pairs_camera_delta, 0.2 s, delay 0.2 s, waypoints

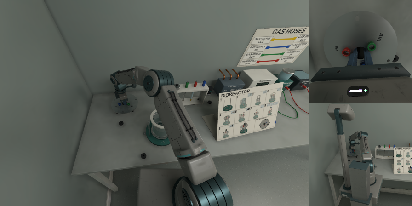R -212 2 910, 1 66 75, 37 69 -62, 17. Base. Camera 733, 0 -67 -74

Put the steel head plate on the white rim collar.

position x=+42 y=-10 z=-79 rotation rx=+0.2 ry=+20.9 rz=+23.6 grip=+14 | base forward=+0 left=+0 turn_left=+0.0
